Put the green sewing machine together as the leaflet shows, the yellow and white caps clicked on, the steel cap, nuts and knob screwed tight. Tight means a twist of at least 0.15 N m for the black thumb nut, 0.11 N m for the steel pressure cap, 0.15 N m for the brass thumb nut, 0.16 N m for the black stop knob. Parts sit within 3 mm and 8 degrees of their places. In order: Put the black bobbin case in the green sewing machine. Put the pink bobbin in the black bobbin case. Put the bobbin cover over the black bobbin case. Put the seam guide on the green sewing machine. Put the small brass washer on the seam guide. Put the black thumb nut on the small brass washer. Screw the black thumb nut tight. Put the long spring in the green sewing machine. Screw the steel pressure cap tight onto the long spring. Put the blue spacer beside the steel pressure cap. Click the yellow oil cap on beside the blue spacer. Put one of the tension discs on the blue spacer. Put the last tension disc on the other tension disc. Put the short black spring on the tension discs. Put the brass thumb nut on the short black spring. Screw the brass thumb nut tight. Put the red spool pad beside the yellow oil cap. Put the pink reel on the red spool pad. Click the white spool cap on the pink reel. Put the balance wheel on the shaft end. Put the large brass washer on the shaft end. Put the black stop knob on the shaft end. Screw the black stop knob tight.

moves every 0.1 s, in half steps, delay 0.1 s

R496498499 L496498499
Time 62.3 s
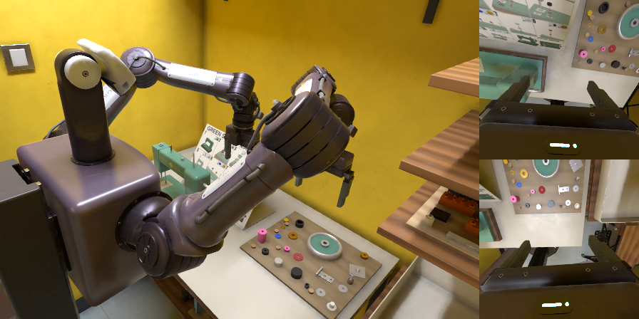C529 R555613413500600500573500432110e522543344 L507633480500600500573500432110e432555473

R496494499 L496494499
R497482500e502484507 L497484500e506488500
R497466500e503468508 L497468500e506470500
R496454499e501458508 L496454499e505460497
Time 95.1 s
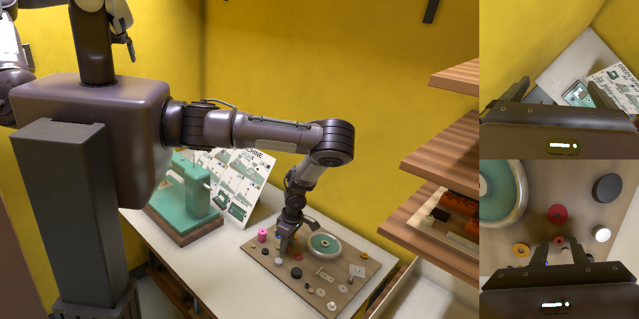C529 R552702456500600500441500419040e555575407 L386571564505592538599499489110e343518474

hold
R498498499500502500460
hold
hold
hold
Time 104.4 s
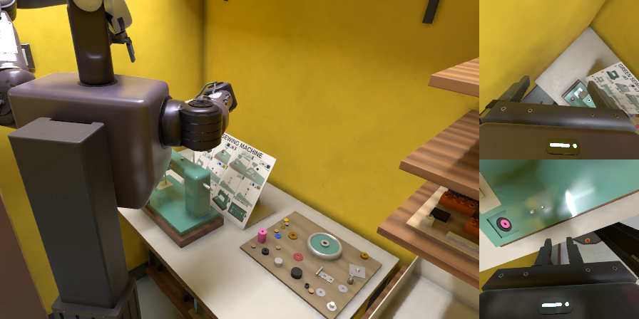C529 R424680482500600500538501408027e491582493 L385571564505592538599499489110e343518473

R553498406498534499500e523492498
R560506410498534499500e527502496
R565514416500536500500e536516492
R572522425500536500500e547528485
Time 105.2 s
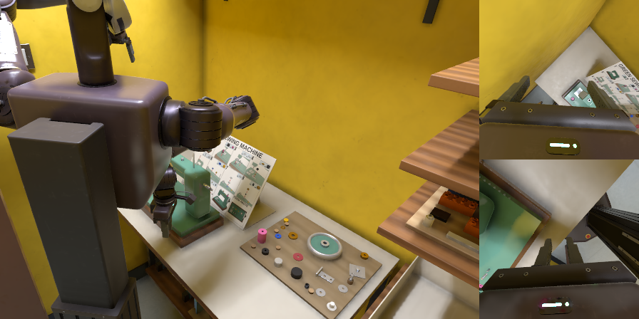C529 R454688449500600500487500401027e516592484 L385571564505592538599499489110e343518474

R600530469498532499500e634488405
R602522475500532500500e632464383
R602516482500534500500
R591508484500530500500e599454345
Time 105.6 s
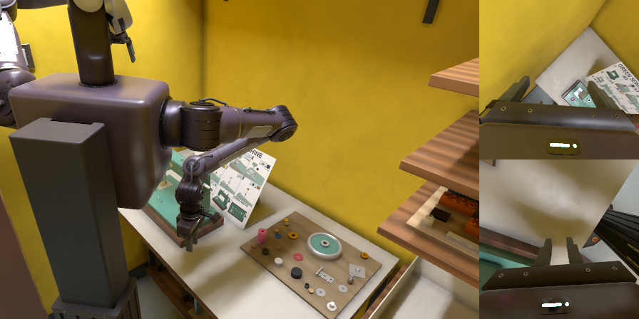C529 R473694443500600500466500406027e538589466 L385571564505592538599499489110e343518474

R579504488500526500500e578466334
R576502489500526500500e550472328
R581500492500528500500e524474321
R588498492500528500500e502474333
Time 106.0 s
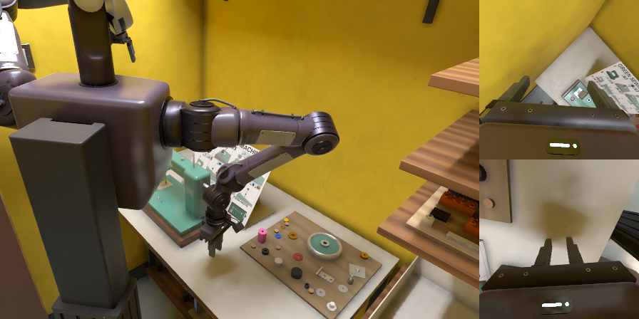C529 R492696441500600500446500416027e555581430 L386571564505592538599499489110e343518474

R598496491501530498500e486470363
R603494495501534498500e480464404
R607492492498534499500e481462433 Le502500504
R606492494500534500500e481472448
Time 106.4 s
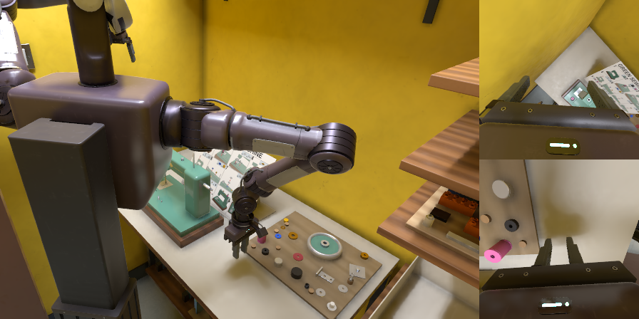C529 R513695440500600500428500431027e553574399 L385571564505592538599499489110e343518474

R606492494501534498500e481482455
R604492493501534498500e486490470
R603492495500534500500e489496476
R603492495500534500500
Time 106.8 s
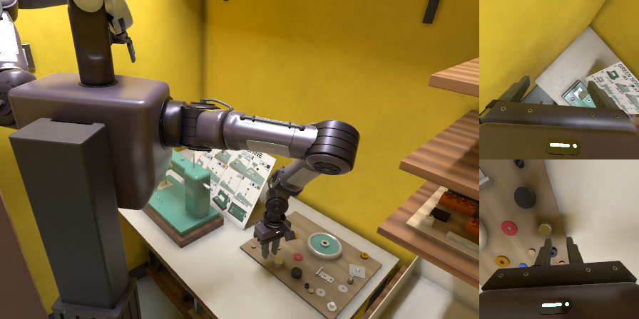C529 R540693438500600500411500454027e548569387 L386571564505592538599499489110e343518474

R603492495501534498500
R604492493499534497500e502506501
R606492494498532499500e507512512
R605492496500532500500e510512518
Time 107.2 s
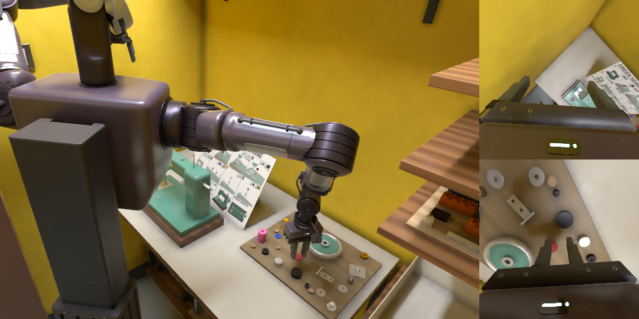C529 R561692437500600500403500476027e548569386 L386571564505592538599499489110e343518474

R603492495501534498500
R603490495501534498500
R604490493498534499500
R601494494498532499500
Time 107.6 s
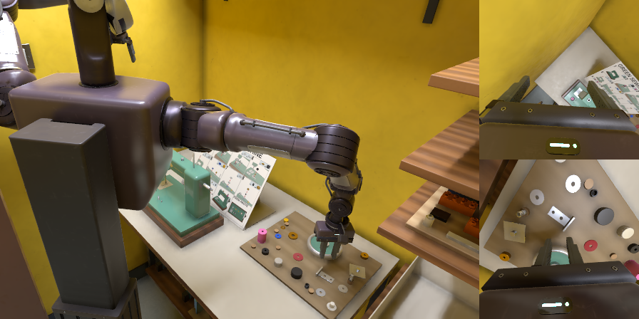C529 R588690436500600500400500505027e552572394 L386571564505592538599499489110e343518474

R596506495501530498500
R586516496501528498500
R557522496499518497500
R525524497499508497500
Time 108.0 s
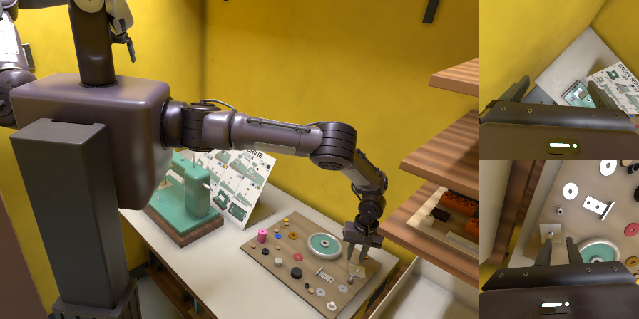C529 R606692436499600500403499525027e555575405 L386571564505592538599499489110e343518474

R506514494
hold
R497498498
hold
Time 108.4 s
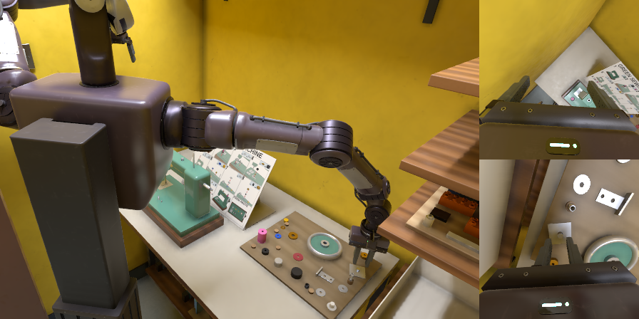C529 R610696435500600500404500529027e555577410 L385571564505592538599499489110e343518474

R498500499
R498504499
R496512500
R496518500
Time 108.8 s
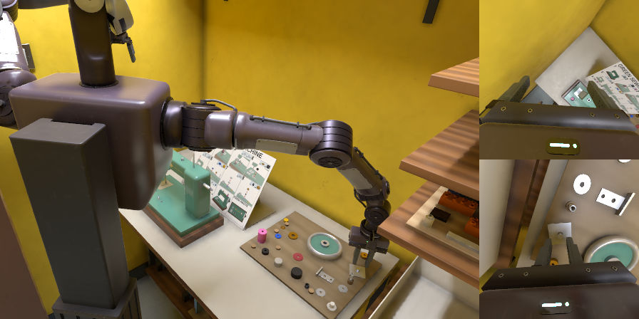C529 R610696436500600500404500529027e555577411 L386571564505592538599499489110e343518474

R496524500
R497522501
R497516498
hold
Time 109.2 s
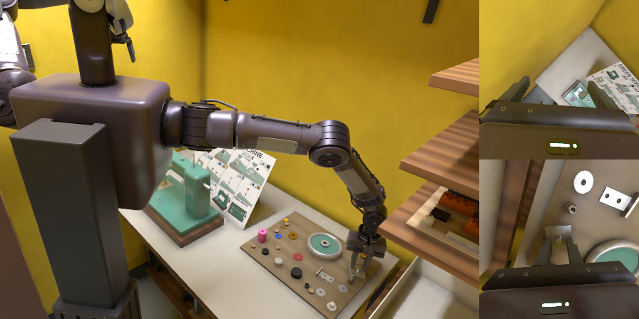C529 R609702436500600500404500529027e556579415 L385571564505592538599499489110e343518474

hold
hold
R498498499
hold
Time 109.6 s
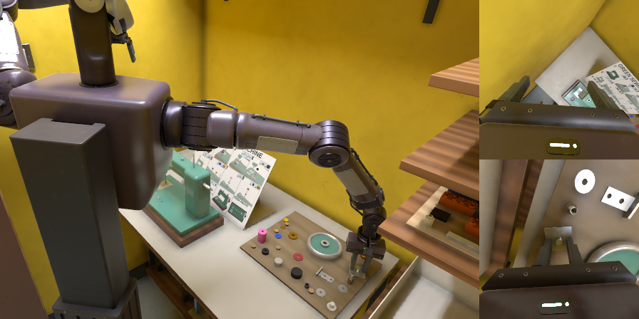C529 R609703436500600500404500529027e556579415 L386571564505592538599499489110e343518474

R498498499500500500473
hold
hold
hold
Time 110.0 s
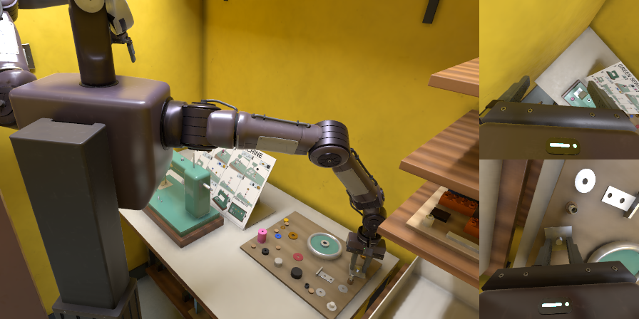C529 R609703436500600500404500529016e556580416 L386571564505592538599499489110e343518474

hold
hold
R497496498
R497484498
R497466498
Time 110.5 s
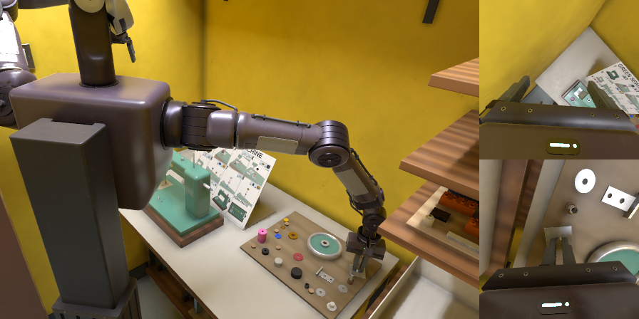C529 R609703436500600500404500529011e556580416 L386571564505592538599499489110e343518474

R484446499500496500500
R467434500499490502500
R437446502501480503500
R409470506501472503500
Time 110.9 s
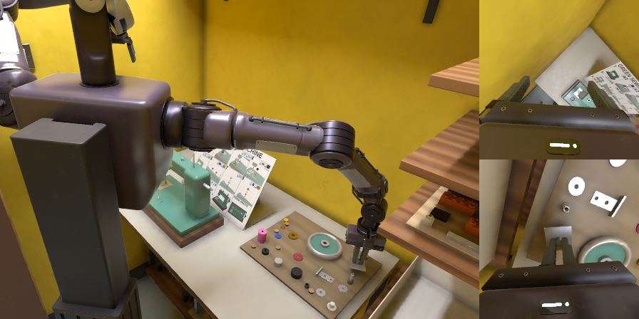C529 R606693436500600500403500525011e555575405 L386571564505592538599499489110e343518474

R393490508499466502500
R389500507499464502500
R389504507499464502500
R388502509499464502500
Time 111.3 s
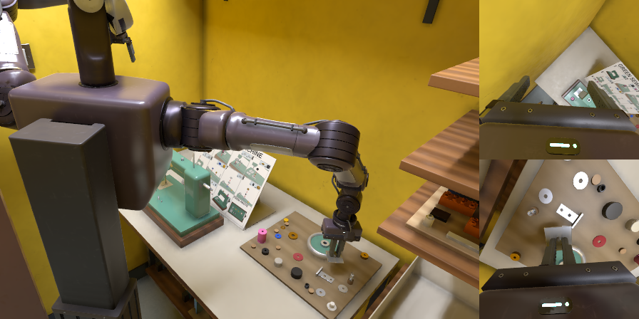C529 R584689438499600499400499501011e551570393 L385571564505592538599499489110e343518474

R387502506499464502500
R389502507499464502500e497494493
R389502507499464502500e499500497
R389502507499466502500e503504507
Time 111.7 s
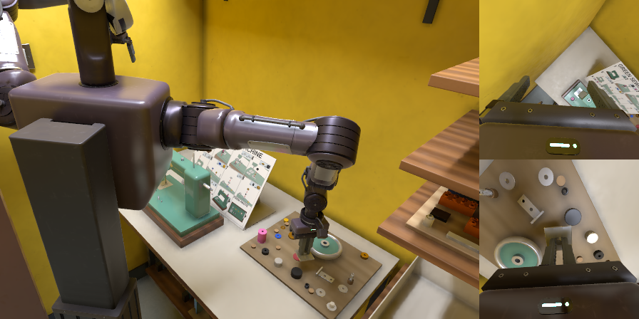C529 R557690440499600498405499470011e549567390 L385571564505592538599499489110e343518474

R390504506499464502500
R389502507500464500500
R389502507500464500500
R389502507499464502500
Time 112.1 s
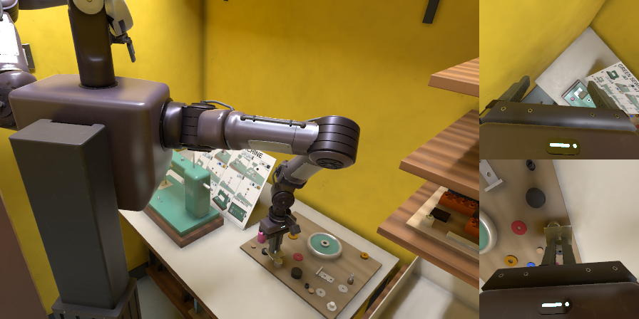C529 R532691442500600497417498445011e552569395 L386571564505592538599499489110e343519474

R389502507499464502500
R390502506499464502500
R390498508497464501500
R390494513498464499500e508560621
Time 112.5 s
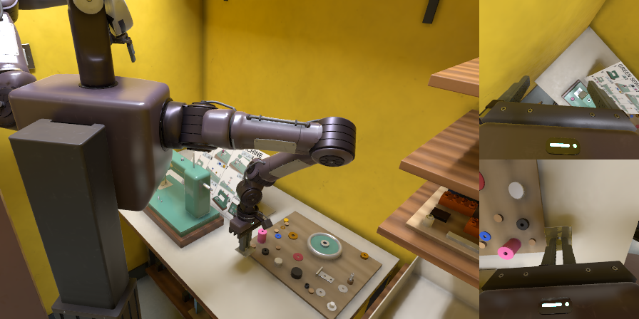C529 R511692443500600496433497426011e555574407 L385571564505592538599499489110e343519474

R390490515500464500500
R394486520500464500500
R392482521498464499500
R395476528498464499500
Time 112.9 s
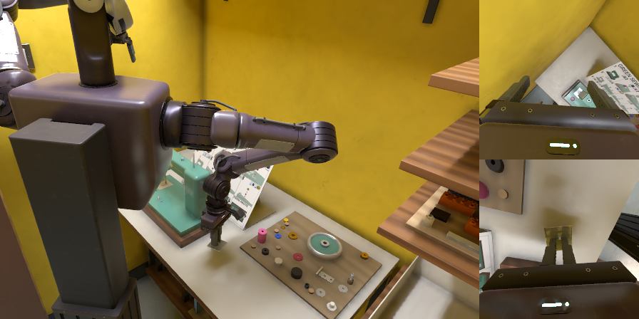C529 R487690447501600496456497410011e553588436 L386571564505592538599499489110e343518474

R395470530498466499500e398526667
R399464535500466500500e376482661
R406458540500466500500e371448636
R409452542498466499500e375426607
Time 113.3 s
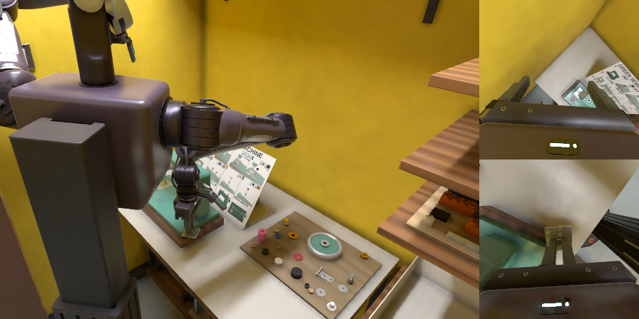C529 R462683456503600496484496401011e524590479 L385571564505592538599499489110e343518474

R412454548498466499500e383414579
R417462556498466499500e392408554 Le506502506
R420474565500464500500e413432532
R422484574499462502500e427462518
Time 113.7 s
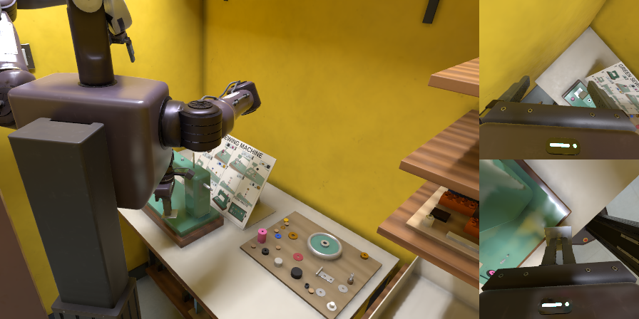C529 R446675466506600495507495400011e504576491 L385571564505592538599499489110e343518473

R426496579499464502500e436488511
R431506582500464500500e437494510
R437516583500464500500e430502505
R442524587500464500500
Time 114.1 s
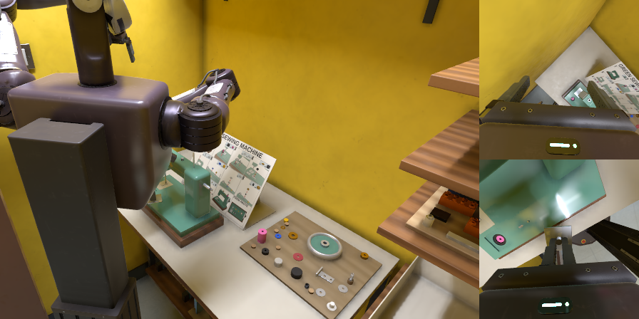C529 R429674483507600496535494406011e488571494 L385571564505592538599499489110e343518474

R447532587502466501500
R451536588503468499500e433526497
R462538585501470498500e435532494
R474536581500474500500
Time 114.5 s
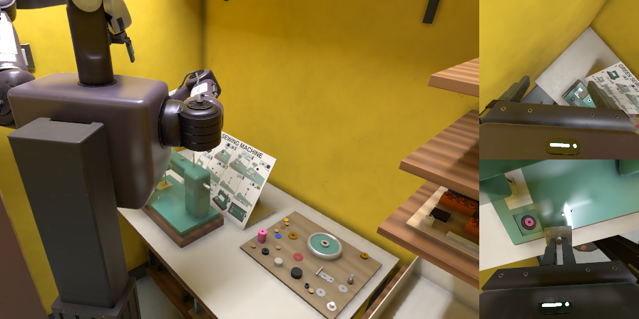C529 R416681503508600498558493419011e473574494 L385571564505592538599499489110e343518474

R492524564502482501500
R510512540
R514510516502496501500
R509508501
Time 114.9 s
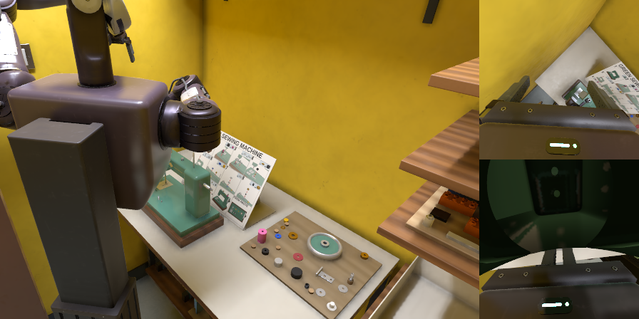C529 R413687517509600499568493427011e465577493 L385571564505592538599499489110e343518473

R504504498
hold
hold
hold
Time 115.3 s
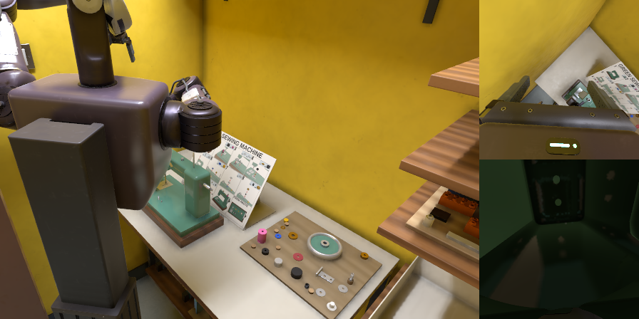C529 R414688518509600500569494428011e466578493 L385571564505592538599499489110e343519473

hold
hold
R505500496
R505504496501502498500
R505506496
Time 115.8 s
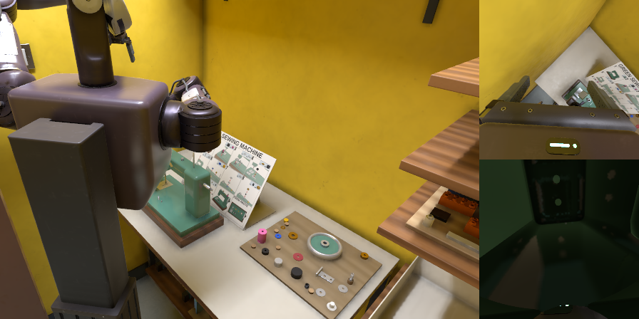C529 R414688518509600500569494428011e466578493 L385571564505592538599499489110e343519473

R502506497
R499504497
R497502498
R499502497500500507500
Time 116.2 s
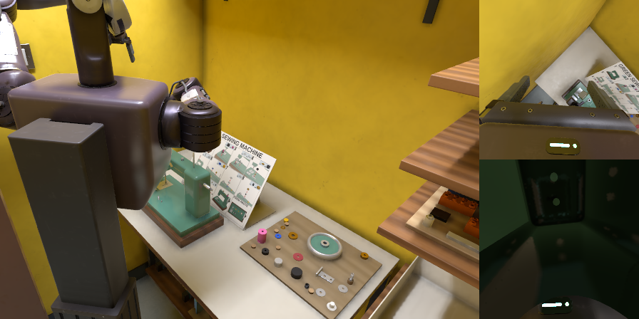C529 R414690518509600500568493427011e465580493 L385571564505592538599499489110e343519473

R502502497501500513500
R502502497501500513500
R504502498499500509500
R502500497498500506500
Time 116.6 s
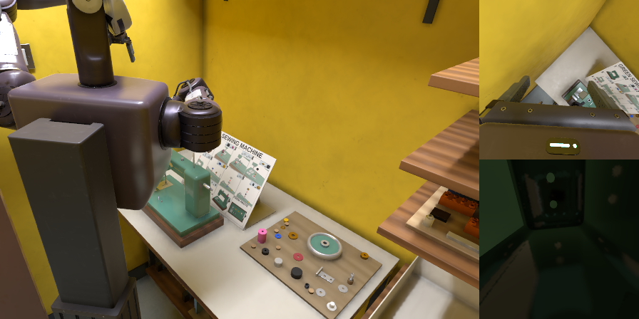C529 R414691518503600500569498427011e470580494 L385571564505592538599499489110e343519473

hold
hold
hold
hold
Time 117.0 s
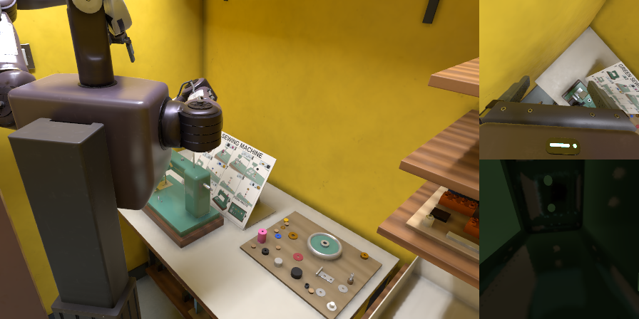C529 R414691518500600500569500427011e472580494 L385571564505592538599499489110e343519473

hold
hold
R499500497
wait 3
R500498496500500500540
R500498496500500500540
R500498496500500500540
R500498496502500501540
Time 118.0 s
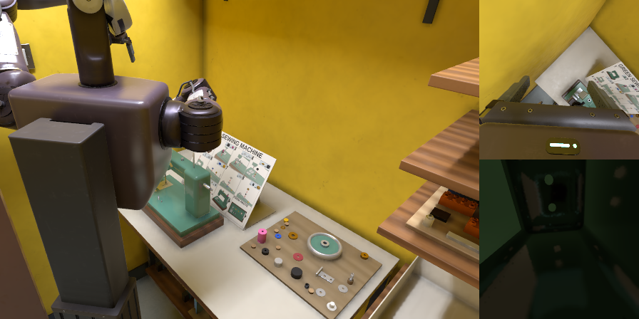C529 R414691518500600500569500427014e471580494 L385571564505592538599499489110e343519473

R503498499502500501540
R504498500500500500529
hold
hold
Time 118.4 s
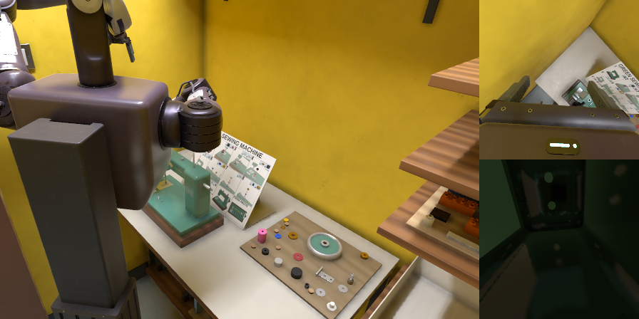C529 R414691518500600500569500428051e472580494 L385571564505592538599499489110e343519473

hold
hold
R500490496
R500478496
